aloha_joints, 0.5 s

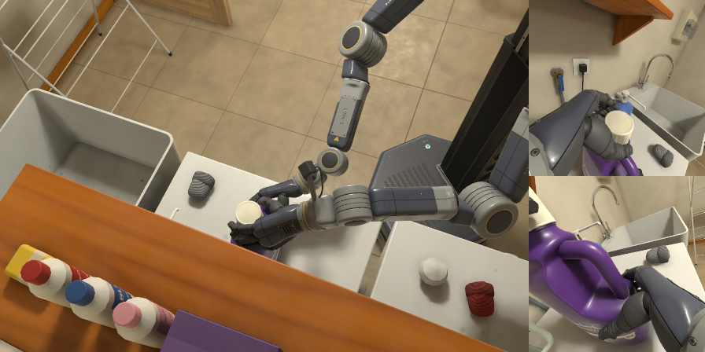R joints -16 52 -67 31 -30 -40 169, 706 112 90, 62 62 -48, 71 -70 2, 81, tips 15 -6 125, 21 90 126, 4 90 126, -13 89 122, -28 89 109. L joints 27 52 -43 69 40 -44 50, 731 142 275, 39 -66 -64, -91 -38 -15, 68, tips 15 -5 124, 21 -88 126, 3 -88 125, -13 -89 121, -28 -90 109. Torso joints 692. Camera 733 517 1214, -6 -43 -90, -92 37 -11
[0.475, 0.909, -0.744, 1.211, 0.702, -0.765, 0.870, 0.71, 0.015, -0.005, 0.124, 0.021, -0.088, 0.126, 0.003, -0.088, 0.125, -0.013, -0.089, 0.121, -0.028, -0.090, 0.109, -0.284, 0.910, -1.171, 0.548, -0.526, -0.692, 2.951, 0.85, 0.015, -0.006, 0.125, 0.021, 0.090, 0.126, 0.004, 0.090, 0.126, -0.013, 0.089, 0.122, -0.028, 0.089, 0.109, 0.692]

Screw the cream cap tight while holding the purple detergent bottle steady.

[0.161, 0.843, -0.665, 1.278, -0.321, -1.147, 1.844, 0.71, 0.015, -0.004, 0.124, 0.021, -0.089, 0.126, 0.004, -0.089, 0.125, -0.013, -0.089, 0.121, -0.028, -0.090, 0.109, -0.288, 0.914, -1.165, 0.540, -0.512, -0.690, 2.941, 0.70, 0.017, 0.022, 0.127, 0.020, 0.070, 0.125, 0.005, 0.080, 0.125, -0.012, 0.084, 0.122, -0.028, 0.090, 0.109, 0.693]
